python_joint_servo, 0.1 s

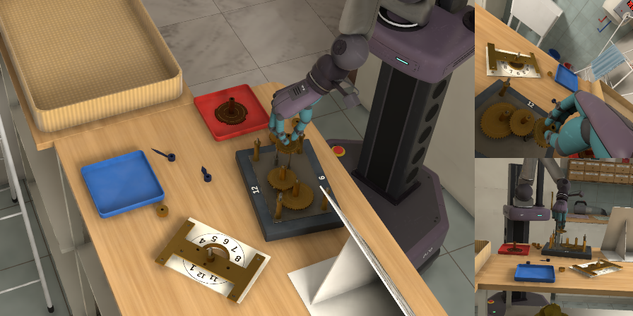R joints -3 27 17 111 -69 36 102, 543 75 142, 0 -1 -100, 87 -49 0, 4, tips 15 35 124, 24 54 125, 5 53 125, -10 42 56, -22 42 51. Torso joints 694. Camera 1488 802 1363, -50 -46 -74, -71 70 4
arm.servo_j([-0.060, 0.467, 0.292, 1.935, -1.213, 0.626, 1.783])
arm.gripper.move(0.004)
arm.move_thumb(0.015, 0.035, 0.124)
arm.move_index(0.024, 0.054, 0.125)
arm.move_middle(0.005, 0.053, 0.125)
arm.move_ring(-0.010, 0.042, 0.056)
arm.move_little(-0.022, 0.042, 0.051)
torso.move(0.694)

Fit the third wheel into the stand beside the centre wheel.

arm.servo_j([-0.083, 0.478, 0.291, 1.938, -1.224, 0.633, 1.815])
arm.gripper.move(0.000)
arm.move_thumb(0.015, 0.045, 0.120)
arm.move_index(0.022, 0.049, 0.124)
arm.move_middle(0.005, 0.047, 0.121)
arm.move_ring(-0.011, 0.042, 0.056)
arm.move_little(-0.021, 0.041, 0.051)
